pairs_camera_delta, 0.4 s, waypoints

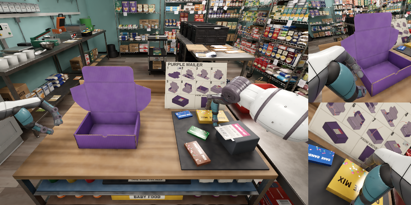R 310 72 818, 0 84 54, 5 -54 84, 119, tips 21 -13 152, 29 125 155, 6 129 154. L -383 87 572, 52 70 49, -19 65 -73, 25, tips 21 -35 153, 29 -81 154, 6 -81 155. Base. Head 0 31. Camera 514, 0 -85 -52

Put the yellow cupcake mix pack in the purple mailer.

R: position x=-1 y=+1 z=+0 grip=-15 thumb thumb_x=+0 thumb_y=+15 thumb_z=+2 index index_x=+0 index_y=+3 index_z=-1 middle middle_x=+0 middle_y=-2 middle_z=+0 | L: position x=+0 y=+0 z=+0 grip=+1 thumb thumb_x=+0 thumb_y=-1 thumb_z=-1 index index_x=+0 index_y=+0 index_z=+0 middle middle_x=+0 middle_y=+0 middle_z=+0 | base forward=+0 left=+0 turn_left=+0.0
